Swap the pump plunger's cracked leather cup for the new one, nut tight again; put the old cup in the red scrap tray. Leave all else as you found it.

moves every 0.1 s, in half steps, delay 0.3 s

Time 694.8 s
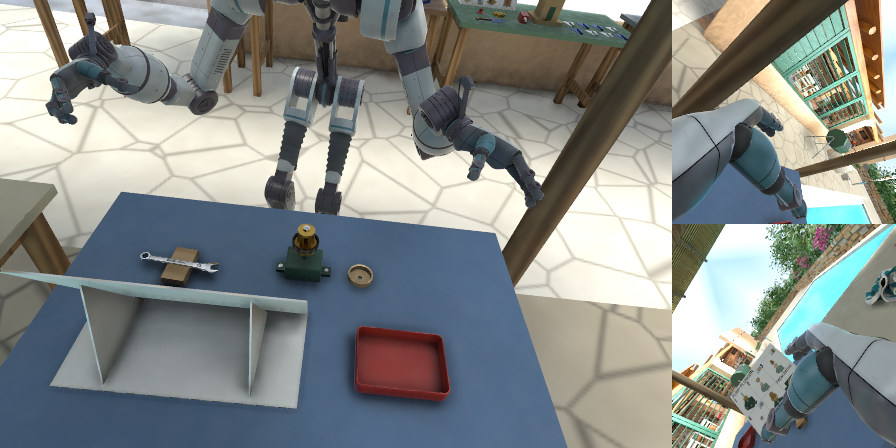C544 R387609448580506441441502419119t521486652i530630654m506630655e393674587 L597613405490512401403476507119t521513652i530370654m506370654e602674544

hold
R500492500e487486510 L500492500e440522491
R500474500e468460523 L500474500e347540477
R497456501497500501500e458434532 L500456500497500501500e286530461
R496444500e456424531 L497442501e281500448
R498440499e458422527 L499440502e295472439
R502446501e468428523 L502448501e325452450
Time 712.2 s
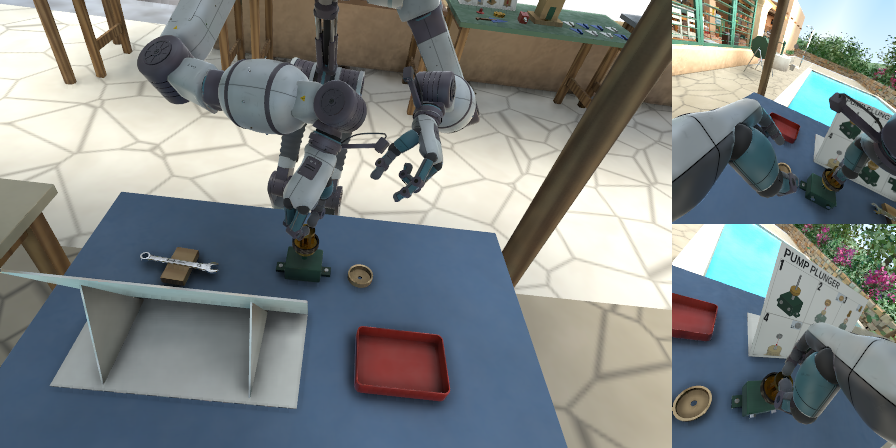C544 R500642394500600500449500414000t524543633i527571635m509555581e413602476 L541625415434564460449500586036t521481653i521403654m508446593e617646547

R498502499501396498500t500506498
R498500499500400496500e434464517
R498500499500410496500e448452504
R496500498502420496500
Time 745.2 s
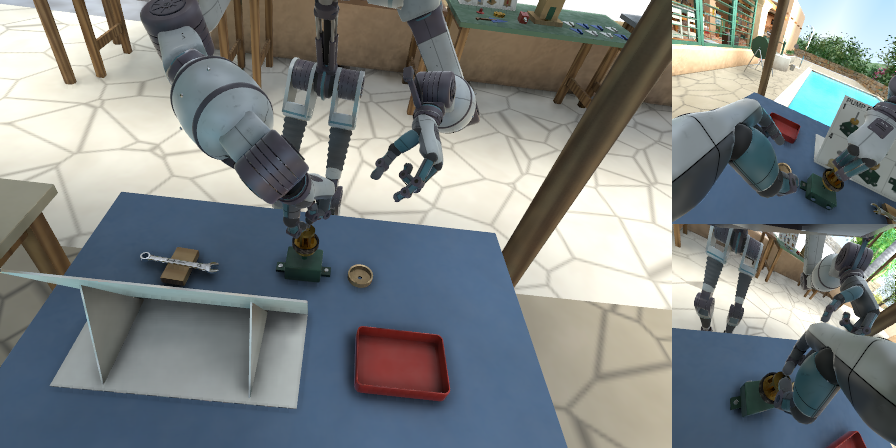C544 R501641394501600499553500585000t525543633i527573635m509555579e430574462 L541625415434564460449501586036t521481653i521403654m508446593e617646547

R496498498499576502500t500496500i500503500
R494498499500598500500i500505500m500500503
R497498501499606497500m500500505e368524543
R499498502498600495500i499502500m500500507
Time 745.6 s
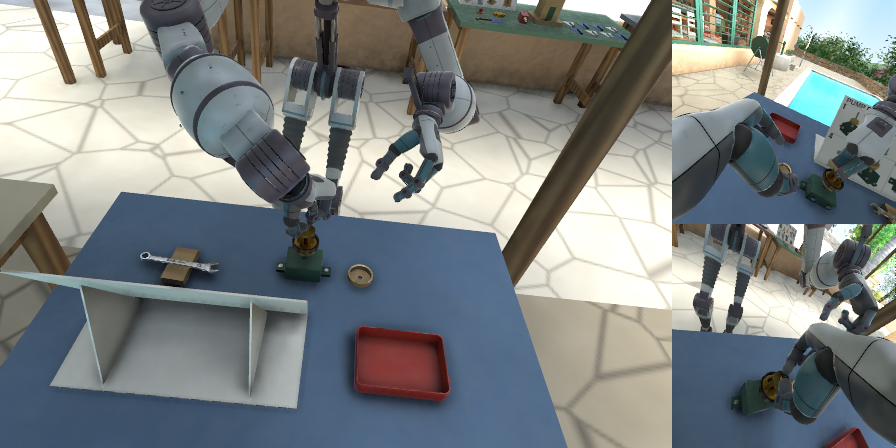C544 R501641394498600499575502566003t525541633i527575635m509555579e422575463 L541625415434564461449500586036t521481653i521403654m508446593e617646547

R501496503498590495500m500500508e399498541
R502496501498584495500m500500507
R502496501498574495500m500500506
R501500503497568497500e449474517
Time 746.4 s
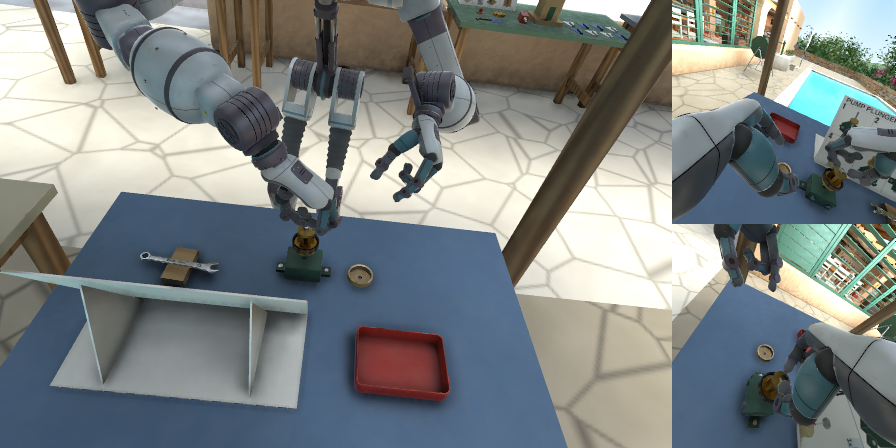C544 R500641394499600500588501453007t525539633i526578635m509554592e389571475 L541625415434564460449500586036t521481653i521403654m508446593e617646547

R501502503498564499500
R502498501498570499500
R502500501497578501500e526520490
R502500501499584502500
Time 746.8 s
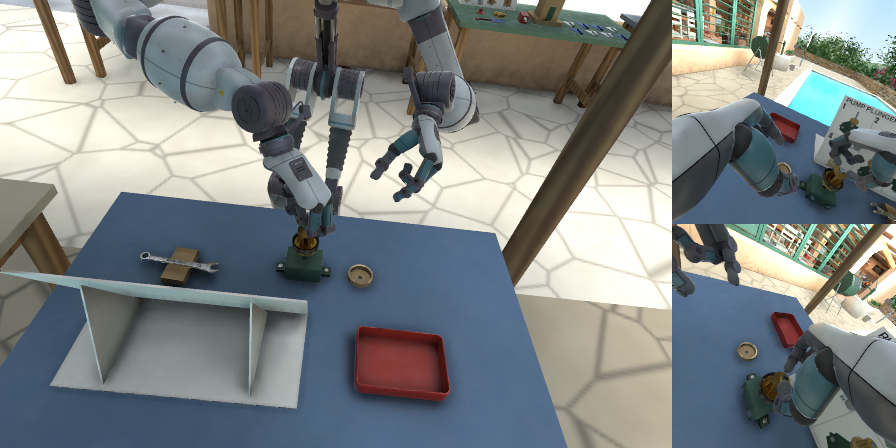C544 R500641394500600501553501415007t525539633i526578635m509554593e387568475 L541625415434564460449500586036t522481653i521403654m508446593e617646547

R504502502499596502500e565526476
R503502499499606502500
R503500499498606504500e595526467
R502502501500588504500
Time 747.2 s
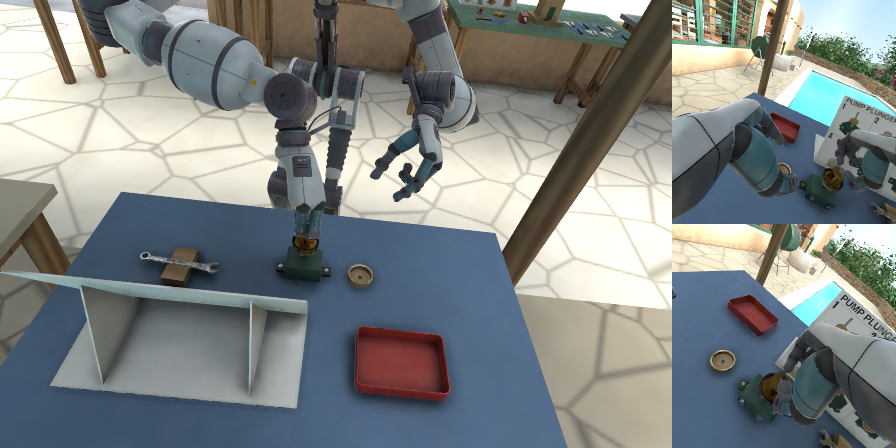C544 R500641394501600501501501400007t525539633i526578635m509554593e395573472 L541625415434564460449501586036t521481653i521403654m508446593e617646547

R504500502500550504500
hold
hold
R497500501499500502500
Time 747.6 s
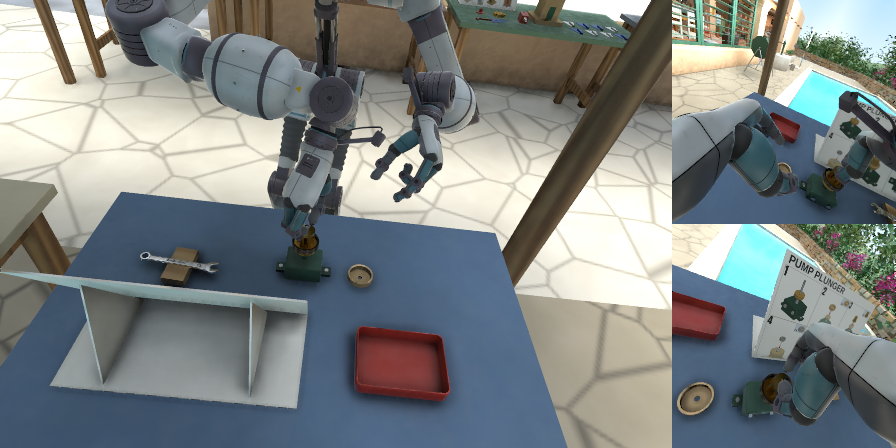C544 R501641394501600501445501416007t525539633i526578635m509554593e410579467 L541626415434564460449500586036t521481653i521403654m508446593e617646547

hold
R500500500499500502500
Ri500499500
R500498500499500502500t499504500i500496500
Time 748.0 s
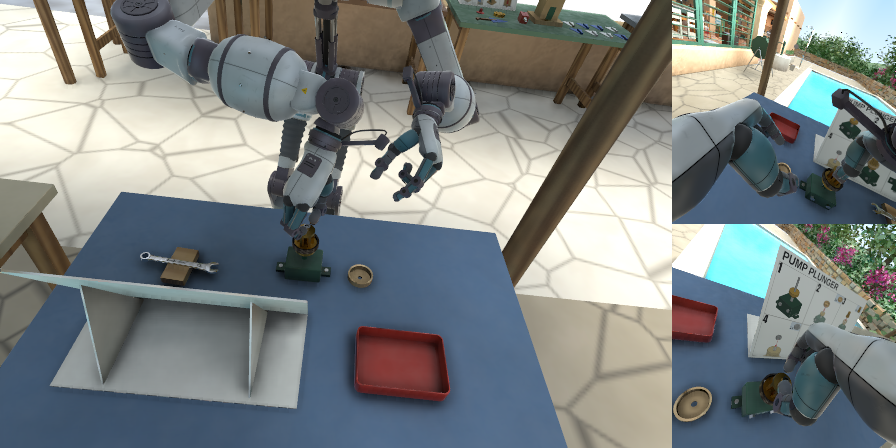C544 R500641394500600500444500417007t525539633i526578635m509554593e411578467 L541625415434564460449501586036t521481653i521403654m508446593e617646547

Ri501495500
R500500500i501495500
Rt500503501i500495500
Rt500498500i500495500
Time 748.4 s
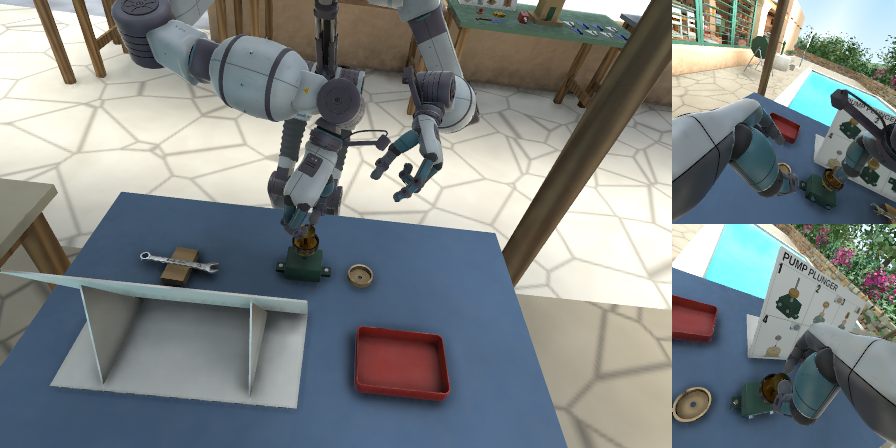C544 R500641394499600500444499417003t524542633i527575635m509554593e411578467 L541625415434564460449500586036t522481653i521403654m508446593e617646547

Ri500495500
Rt500500499i500499499
Rt501504499i501498498m500500498
Ri501498498m500499496
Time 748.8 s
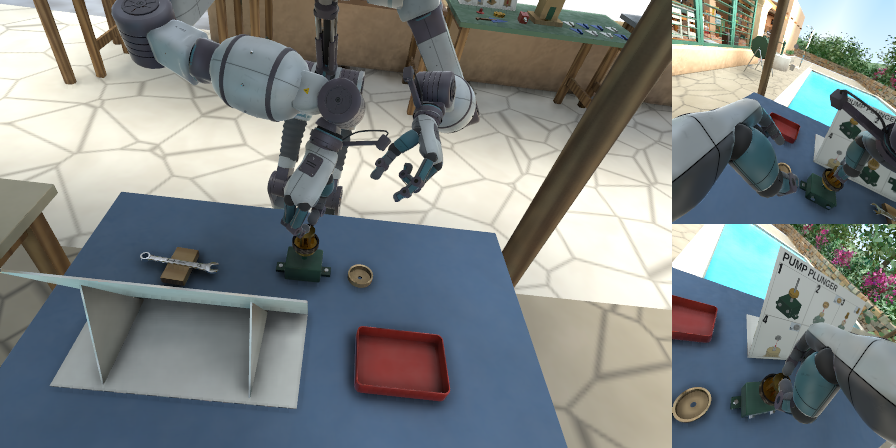C544 R500641394499600500444499417001t524541633i527570636m509554593e411578467 L541625415434564460449500586036t522481653i521403654m508446593e617646547

hold
R500500500500490500500m500500496
R500500500500474500500m500500496e473486506
R500500500500446500500m500500496
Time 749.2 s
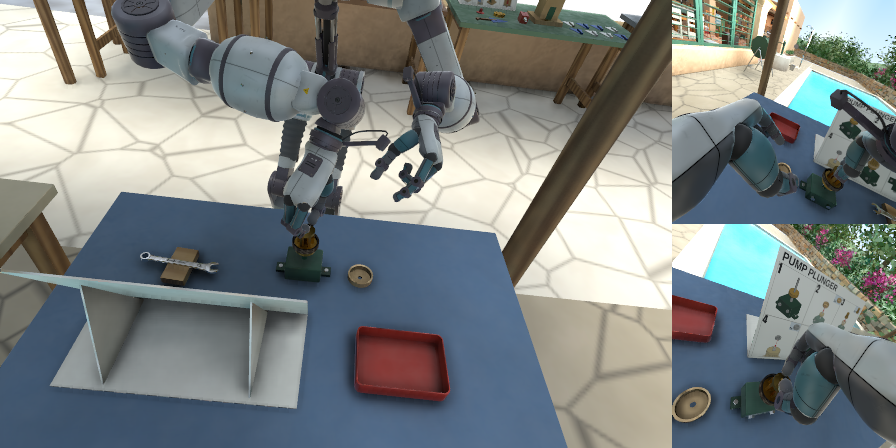C544 R500641394499600500444499417000t524542633i528571636m509553589e411578467 L541625415434564460449500586036t522481653i521403654m508446593e617646547

R500500500500420500500m500500496e425474522
R498500499501404498500m500501497
R498500499501400498500t500503499i500496499e419474530
R497500501499406497500m500501498
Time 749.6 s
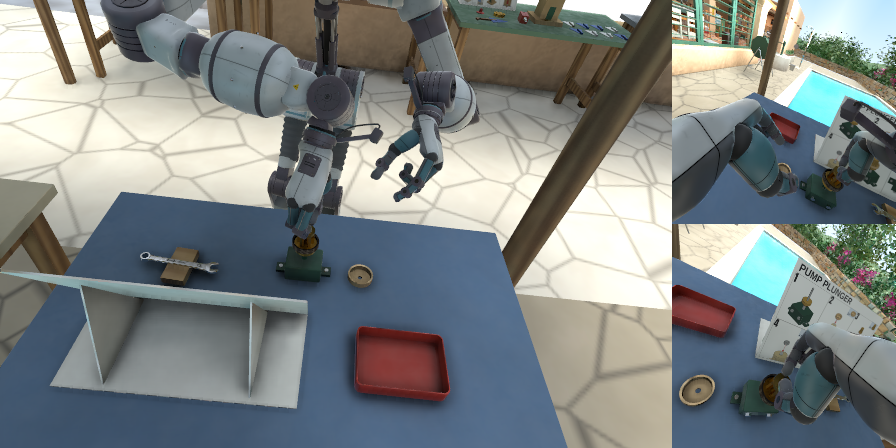C544 R501641394498600500477499403000t524542633i528571635m509554584e402574469 L541625415434564460449500586036t521481653i521403654m508446593e617646547

R498500499500416496500e451466518
R498500499502424496500e468454508
R498498499502430496500
R498498499502438496500
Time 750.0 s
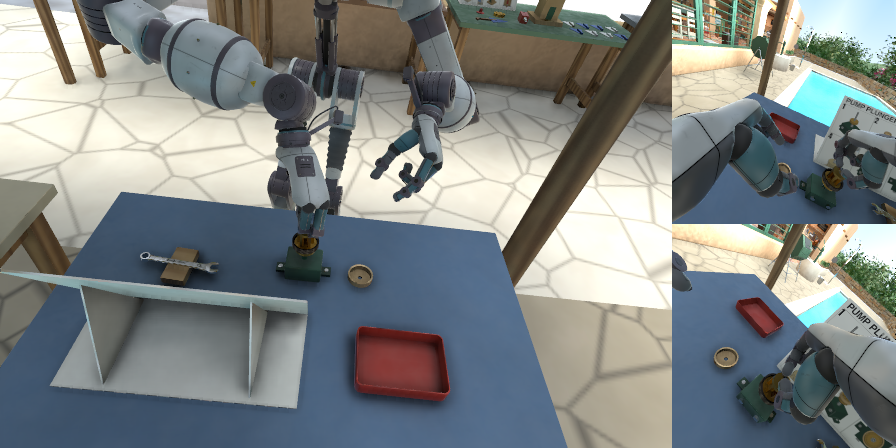C544 R501641394498600499548500412000t525542633i527570636m509555582e389568474 L541625415434564460449500586036t522481653i521403654m508446593e617646547

R498500499502442496500
R498500499501442498500
R498500499501440498500
R498500499501440498500
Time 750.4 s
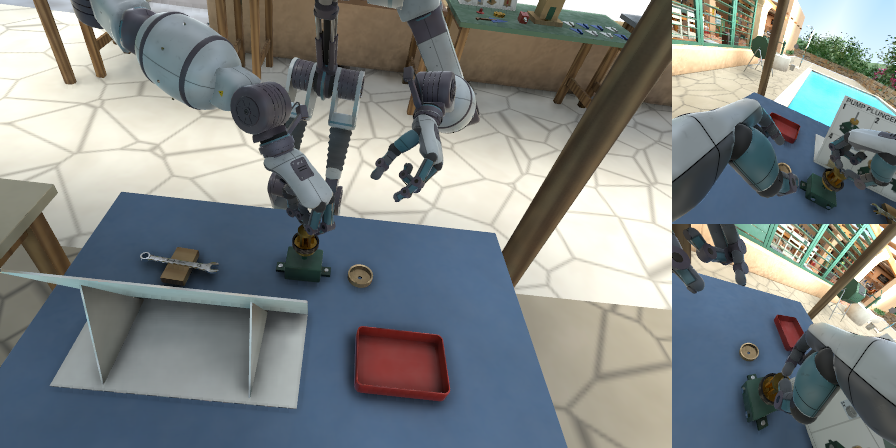C544 R501641394500600499578500438000t524543633i527570636m509555581e387563474 L541625415434564460449500586036t522481653i521403654m508446593e617646547

R498502499503438499500e535560495
R498504499502432501500
R497504501502424501500
R497504501502414501500i501496497m500500499
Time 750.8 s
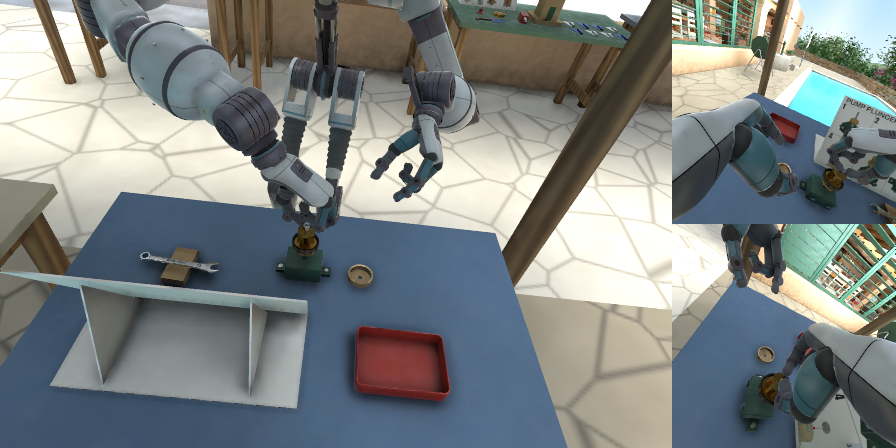C544 R501640394501600498597499477000t524543633i527571636m509555581e392571473 L541625415434564460449501586036t522481653i521403654m508446593e617646547

R497504501504404502500
R498504499503400503500t500502499e622486455
R498502499501402503500
R498500499501422503500
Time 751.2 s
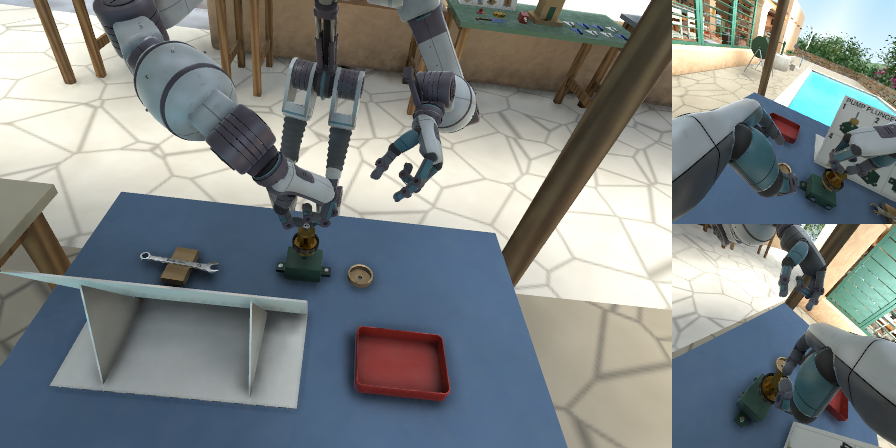C544 R501641394502600499593499536000t524544633i527572636m509555581e408577468 L541625415434564460449501586036t522481653i521403654m508446593e617646547

R498500499503446503500
R498500499503472503500
R498500499501490503500
hold
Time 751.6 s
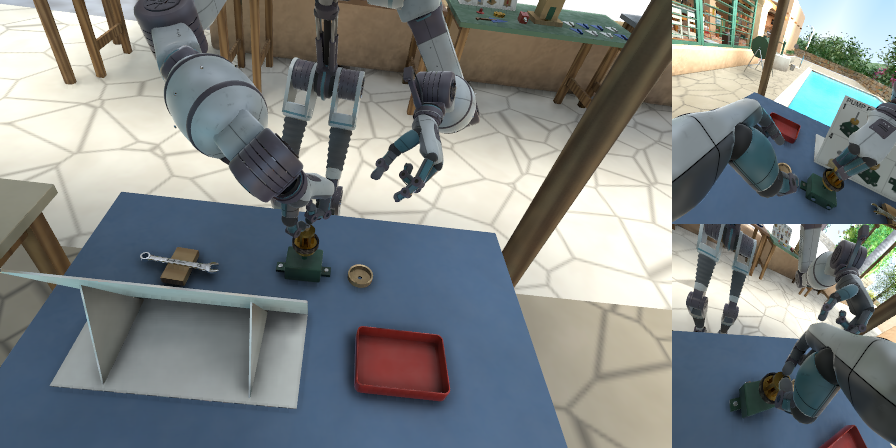C544 R501641394502600500560499580000t524544633i527572636m509555581e428574462 L541625415434564460449500586036t521481653i521403654m508446593e617646546

hold
R500498500
R500492500
R500484500e498484499
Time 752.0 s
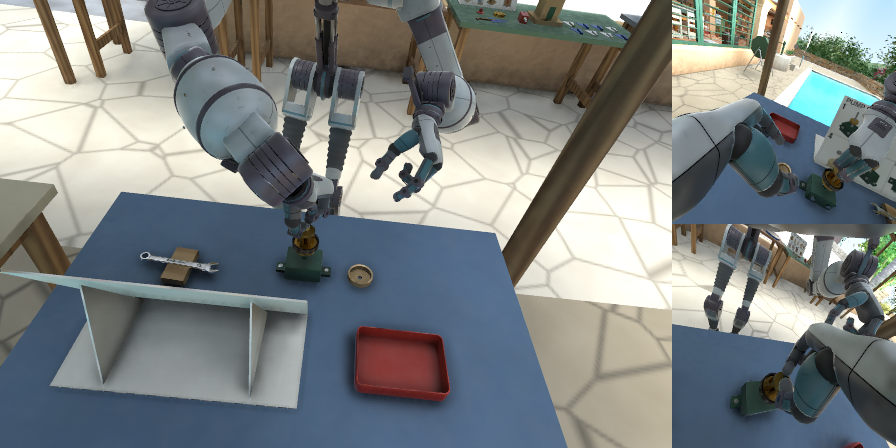C544 R501641395501600500556499583000t524544633i527572636m509555581e430574461 L541625415434564460449500586036t522481653i521403654m508446593e617646547

R499476502t500502499m500500501
R497462503500504500500t500501499i500497499m500500502
R488456503500510500500m500500503
R471460501500520500500t500502499m500500503
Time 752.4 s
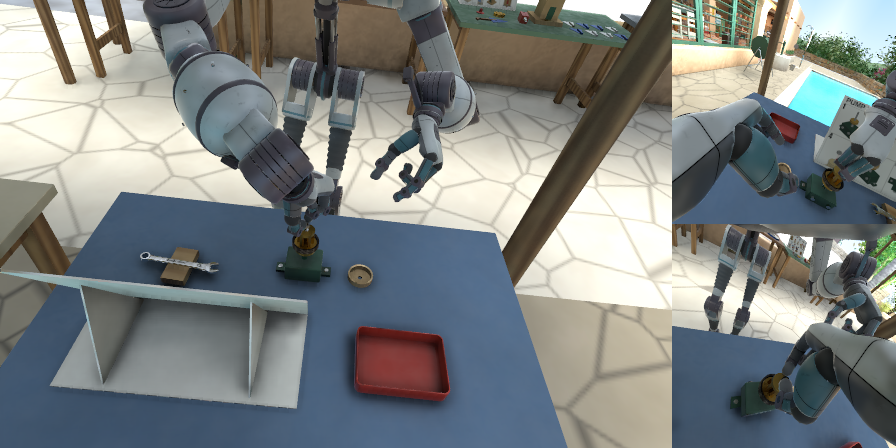C544 R500637394501600500556499583000t524543633i527570635m509555581e429571461 L541625415434564460449501586036t522481653i521403654m508446593e617646547

R458478501500530500500i500498499
R450492504501538498500e412506521
R448494504501540498500e411502524
R448494504501540498500
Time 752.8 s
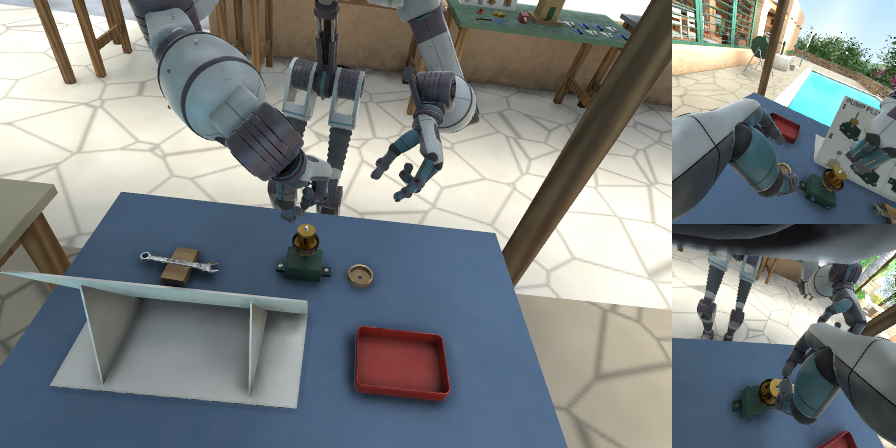C544 R496630395500600500567500574000t523542633i527570635m509555584e419569463 L541625415434564460449500586036t522481653i521403654m508446593e617646547

R449494502501540498500t500503499
R448494504501540498500t500504499i500497499
R448494504501538498500m500500499 L498500499t500497500i500501500
R448496504501538498500t501505498i501496498m500500498e425498537 L485504494t500499500i500500501
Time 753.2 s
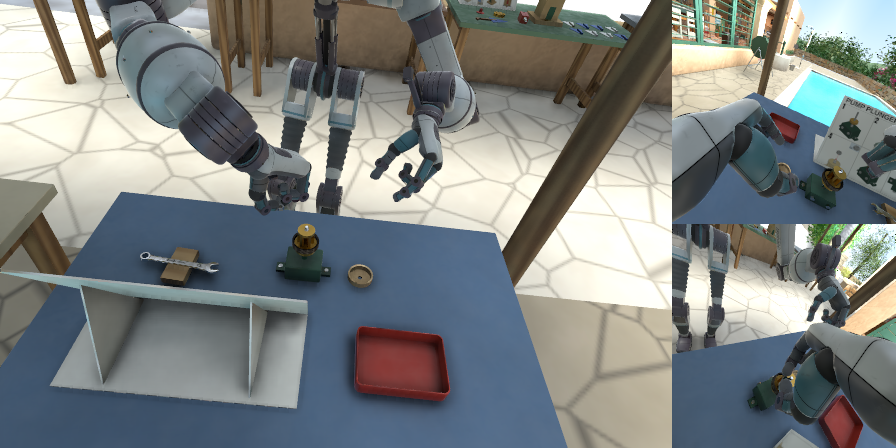C544 R484629396500600500587500549000t523542633i527570635m509555584e401570469 L541625415434564460449500586036t521481653i521403654m508446593e617646547

R448496504501540498500e427494538 L470508485t500493500i501506500m500500499
R448494504498540499500m500500498 L450514474t500499500i500501500m501500500
R449494502498538499500 L435518465i500501500
R448494504501538498500 L424522460t500494499i500508499m500500498
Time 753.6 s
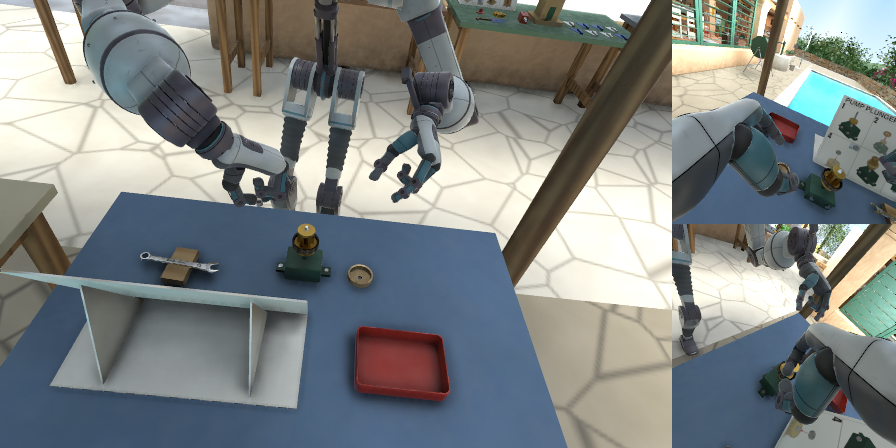C544 R473628397500600500597500522000t524543633i527570636m509555582e386570476 L537626413434564460449501586031t522478653i522405655m508446593e615648544

R448496504501538498500 L420522459t500499500i500501500m499500500
R450494504498538499500e441488544 L423522462t500496500i500504500
R455494504498536499500e449486541 L430520465t500503501i500497501m500500501
R464494502498528499500e462488532 L447514472
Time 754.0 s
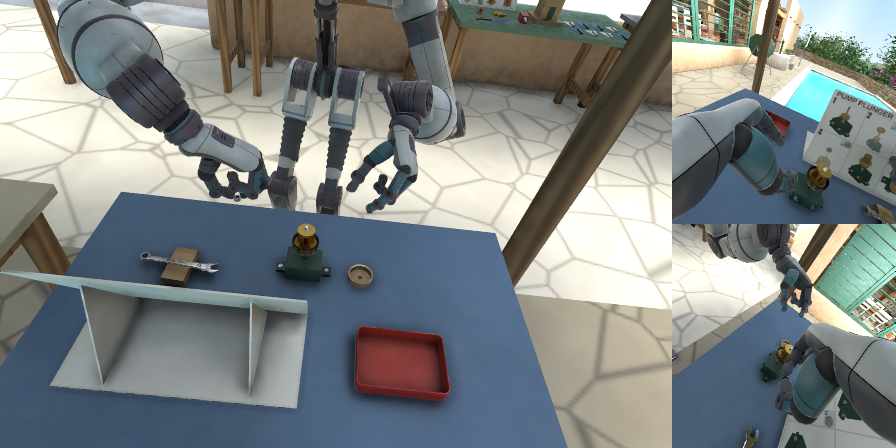C544 R464627397500600500600500498000t524543633i527570636m509555582e373569485 L523630406434564461449500586026t522474653i522410654m508446592e602654534

R477498503501518498500 L464508482i500498500
R490500502501510498500 L484506491t500501500
Rt500504499i500497499
R501498498t500503499m500500501
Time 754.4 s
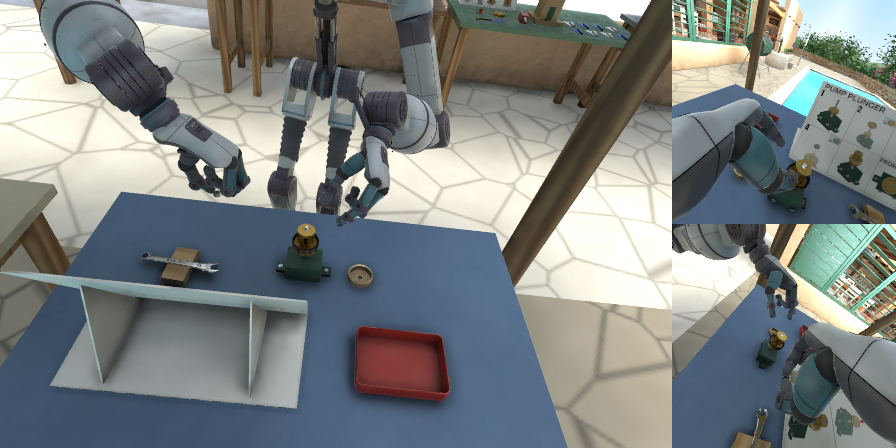C544 R456626398501600500597499477000t524543633i527570636m509555582e365567492 L511634400434564461449500586030t521477654i522407655m508446592e591657527

Rm500500502
Rm500500503 L498502499
L489508495
L477516492
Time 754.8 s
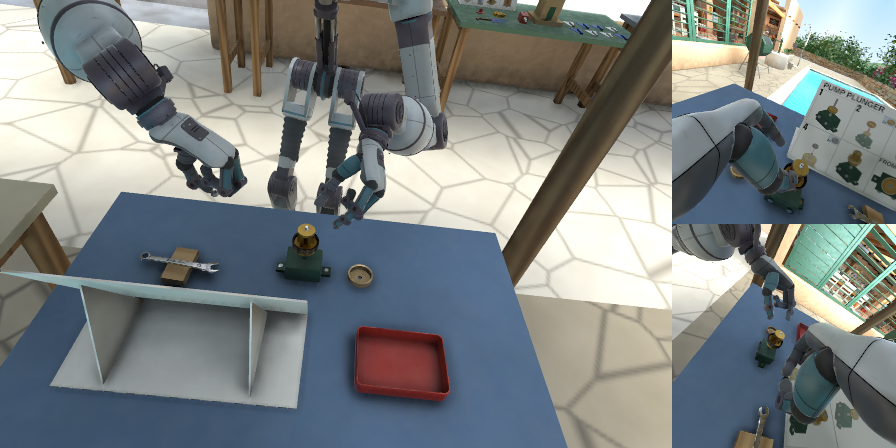C544 R456626398501600500597499476000t523543634i527570636m509555582e364567492 L511634400434564461449501586030t521477653i522406655m508446592e590657527

L468522488e475508491
L464524487t500498500i500502500e474508491
L471520487t500496499i500504499e475506491
L479516489t500498500i500502500e480504496
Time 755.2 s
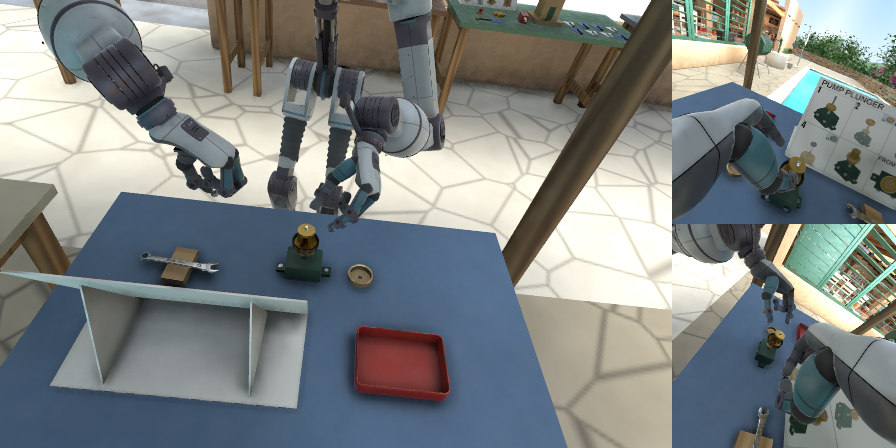C544 R456626398501600500597499476000t523543634i527570636m509555584e364567492 L507637398434564461449500586030t521477653i522406655m508446592e587658526

L486514492e486502496
L487514494502500501500t500501500
L493508497
hold
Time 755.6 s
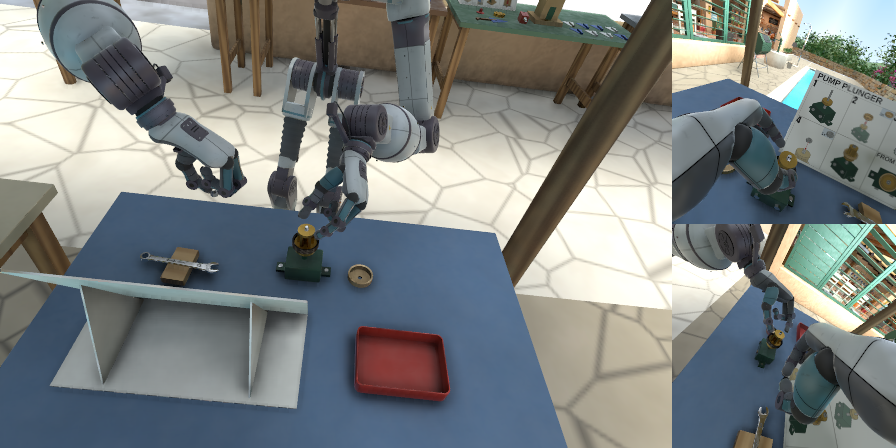C544 R456626398501600500597499476000t523543634i527570636m509555584e364567492 L502640396434564461449501586027t522475653i522408655m508446592e583659525

hold
Lt500497500i500504500
Lt500496500i500505500
Lt500496500i501505500
Lt500496500i501506500
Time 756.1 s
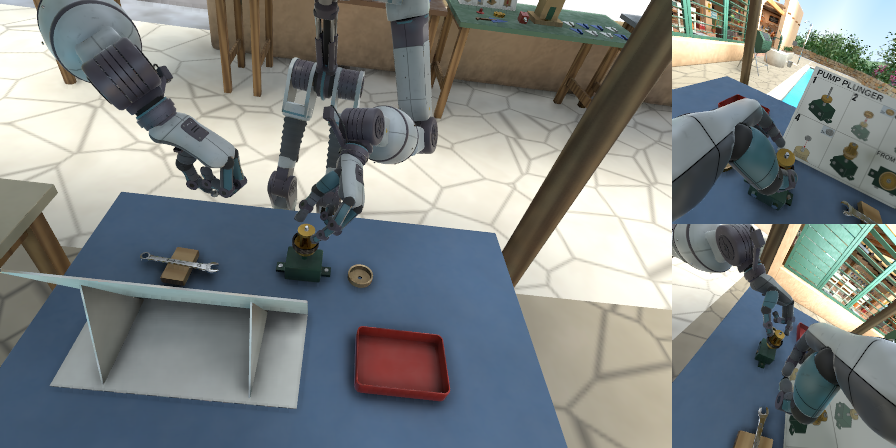C544 R456626398501600500597499476000t523543634i527570636m509555584e364567492 L501641396434564461449500586028t522475653i522408655m509446592e582660525

Lt500497500i501506500
Lt500497500i499500500
Lt500497500
Lt500496500
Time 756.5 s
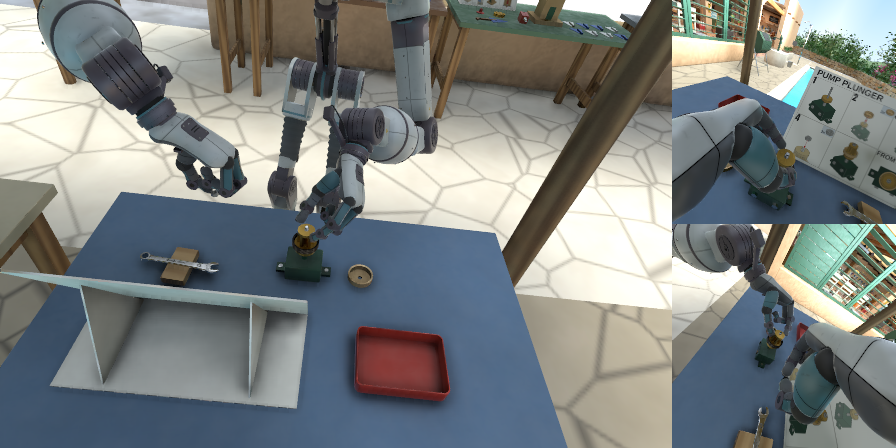C544 R456626398501600500597499476000t523543634i527570636m509555584e364567492 L501641396434564461449500586020t522470653i523414655m509446592e582660525

hold
Lt499496500
hold
Lt500499499i501505499
Lt501494498i502510498m500500498
Lt501489497i502515497m500501496
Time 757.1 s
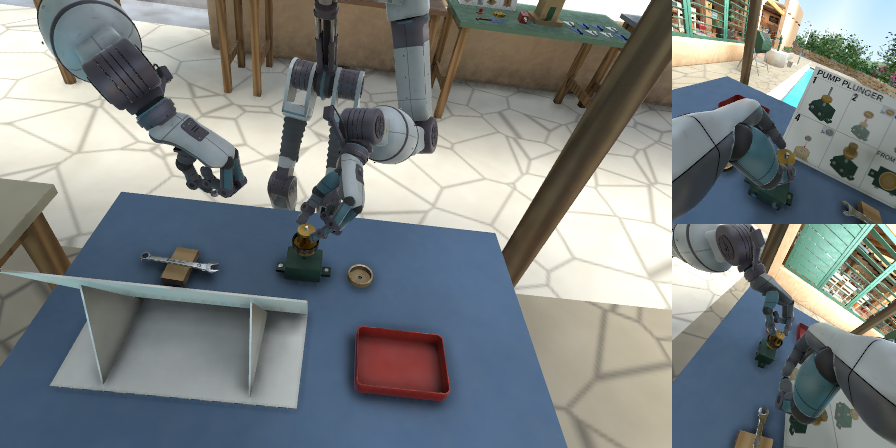C544 R456626398501600500597499476000t523543634i527570636m509555584e364567492 L501641396434564461449500586014t522465653i523415655m509446592e582660525

Lt501487497i502515497
Lm500500496
Lm500500496
Lt501490498i501511498m500500496
Lt501494499i501507499m500500496
Lt500497499i500504499m500500499
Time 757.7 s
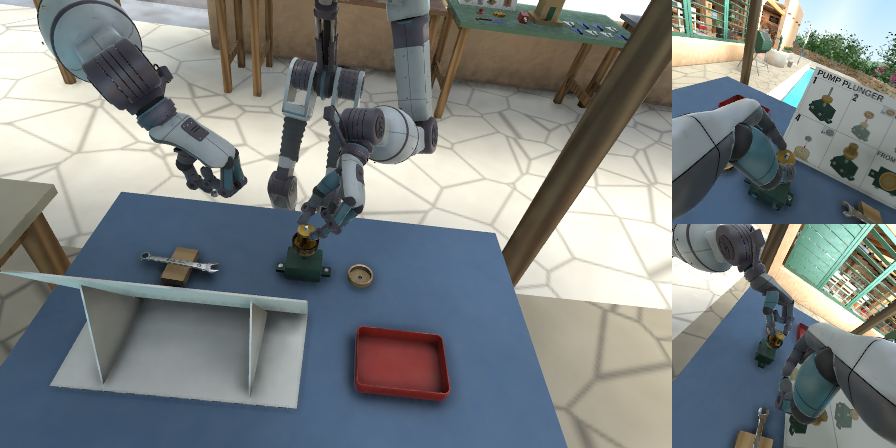C544 R456626398501600500597499476000t523543634i527570636m509555584e364567492 L501641396434564461449500586013t522464653i523416655m509446587e582660525

Lt500500499i500501500m500500502
Lt500501500i500500499
hold
Lt500501500i500499500
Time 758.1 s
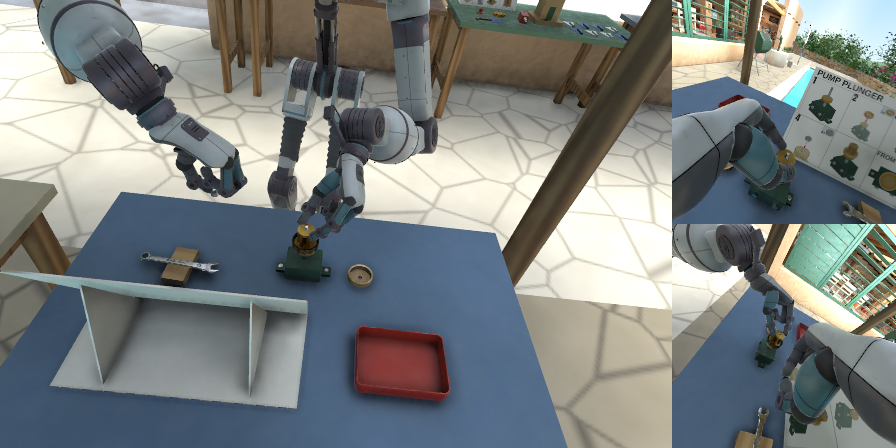C544 R456626398501600500597499476000t523543634i527570636m509555584e364567492 L501641396434564461449500586014t522465653i522415655m509447585e582660525

Lt500501500
Lt500506500i499496500m500500501
Lt500508501i499494500m500500503
hold
Li500498500m500500503
Lt500502500i500501500m500499504
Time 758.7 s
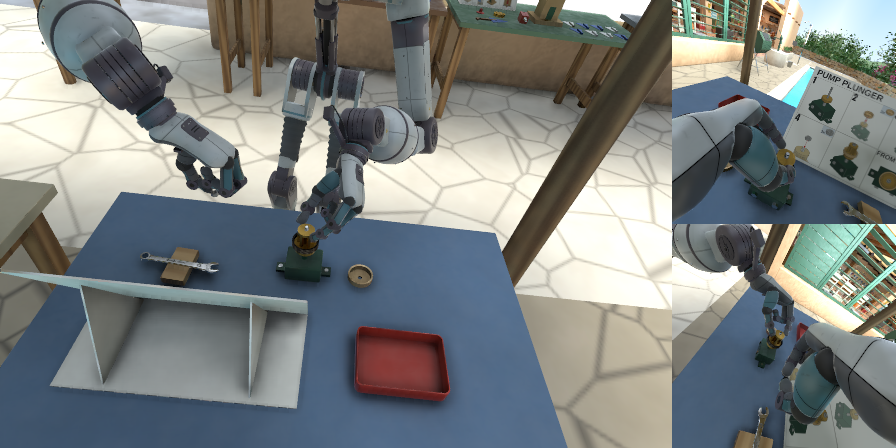C544 R456626398501600500597499476000t523543634i527570636m509555584e364567492 L501641396434564461449500586022t521471653i522410655m509447587e582660525

hold
L499504497
L494510493
L492510492498498499500t500496500i500504500
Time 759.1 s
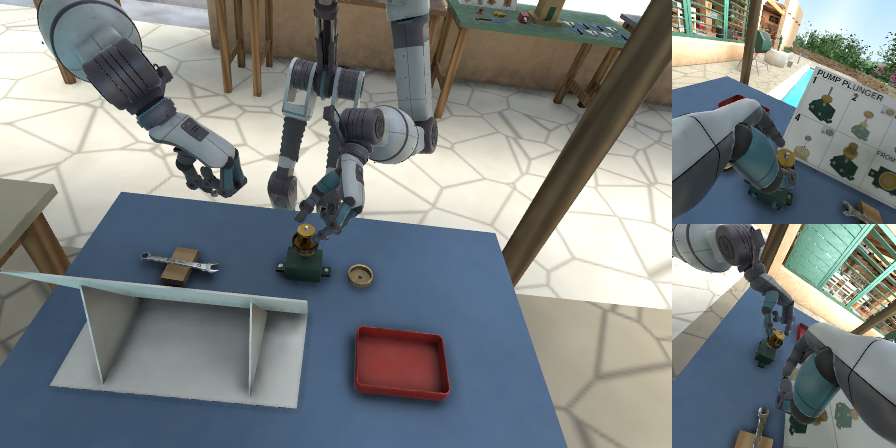C544 R456626398501600500597499476000t523543634i527570636m509555584e364567492 L501641396434564461449500586027t521475653i522408655m509446592e582660525

Lt500494500i501506500
Li501506500
Lt500495500i501506500
Lt500496500i501506500
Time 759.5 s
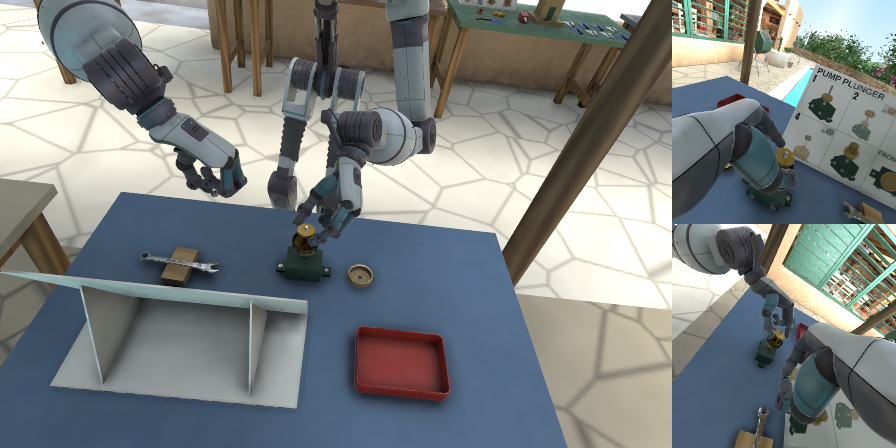C544 R456626398501600500597499476000t523543634i527570636m509555584e364567492 L499643394435564460448501586021t521471653i522413655m509446592e580660525

Lt500496500i500501500
L500502500t500497499i500504499
Lt500492498i501509498m500500497
Lt501487496i502515496m500501496
Li502515496
Lt501486497i502515496m500500496
